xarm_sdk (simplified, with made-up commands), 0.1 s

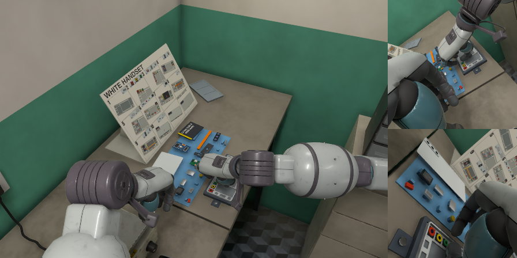R 610 -454 16, 10 -39 -92, 99 -7 13, 2, tips 24 42 133, 27 75 135, 9 54 93. L 641 -190 154, 0 0 -100, -2 100 0, 30, tips 21 -33 153, 30 -83 155, 6 -83 154. Base. Camera 368 145 786, 35 -66 -66, -88 -47 0
right.set_servo_cartesian([610.2, -453.8, 15.8, 171.7, 22.3, 82.9])
right.set_gripper_position(17)
right.move_thumb(23.8, 41.8, 133.1)
right.move_index(26.8, 75.0, 135.4)
right.move_middle(8.8, 54.1, 92.5)
left.set_servo_cartesian([641.2, -189.7, 153.6, -179.9, -0.1, -178.7])
left.set_gripper_position(216)
left.move_thumb(21.0, -32.6, 153.1)
left.move_index(29.7, -83.2, 154.6)
left.move_middle(6.0, -83.3, 154.0)
base.move(0.0, 0.0, 0.0)

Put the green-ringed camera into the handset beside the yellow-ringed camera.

right.set_servo_cartesian([610.3, -453.9, 17.6, 172.4, 21.3, 83.2])
right.set_gripper_position(14)
right.move_thumb(24.7, 42.0, 133.0)
right.move_index(26.8, 75.1, 135.4)
right.move_middle(8.8, 54.2, 91.8)
left.set_servo_cartesian([641.4, -189.9, 153.3, -179.9, -0.1, -178.7])
left.move_thumb(21.0, -32.7, 152.6)
left.move_index(29.7, -83.3, 154.2)
left.move_middle(6.0, -83.5, 154.1)
